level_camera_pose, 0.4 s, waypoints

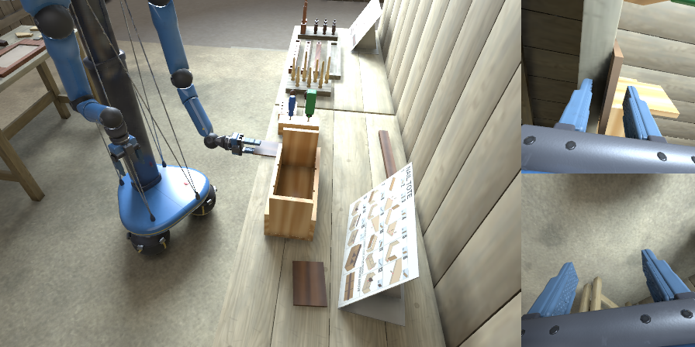R -521 914 989, 9 99 -9, 64 1 77, 80. L -17 989 1198, 98 1 -21, 1 -100 0, 40. Base. Camera 993, 0 69 72, 100 1 0
R370728497509599491564501577080 L496747550598501479501400500040 B500500500

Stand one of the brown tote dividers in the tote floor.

L496747550598501479501400500000
